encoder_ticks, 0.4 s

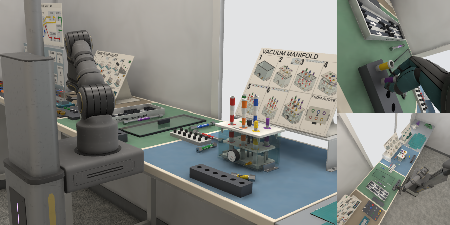R joints -76 44 -9 87 -50 47 86, 337 433 62, 11 -22 -97, 97 26 5, 5, tips 13 25 104, 13 48 105, 5 36 61. Torso joints 583. Base. Camera -653 -1241 553, 61 76 -23, 78 -63 0
1180,2550,1951,3039,1485,2582,3026,5,13,25,104,13,48,105,5,36,61,583,0,0,2048

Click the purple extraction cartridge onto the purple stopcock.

1186,2508,1960,3040,1499,2611,2989,0,14,39,100,16,35,100,5,36,57,583,0,0,2048
